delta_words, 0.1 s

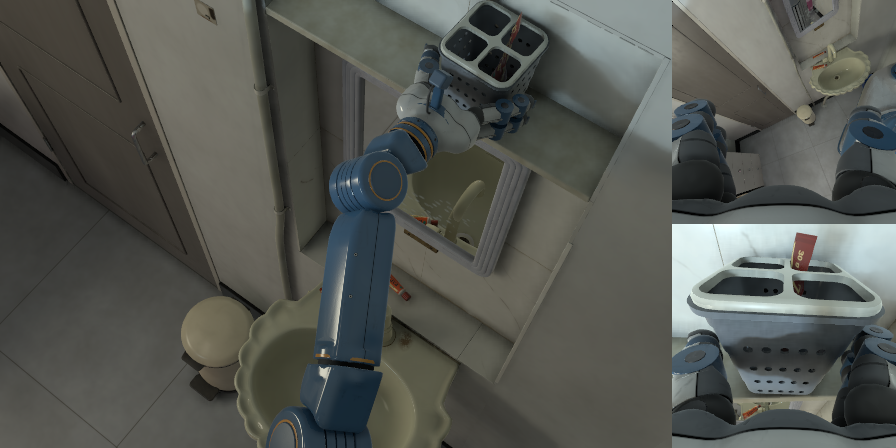R 156 907 644, 63 17 76, 77 0 -64, 115, tips 0 -72 116, 15 70 117, -15 70 117. L -674 983 205, 52 53 67, 56 38 -73, 115, tips 0 72 116, 15 -71 117, -15 -71 117. Camera 1851, -2 90 44, 100 2 0

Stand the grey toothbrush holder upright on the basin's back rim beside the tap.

R left 1 close 5t500505500i500495500m500495500 L right 0
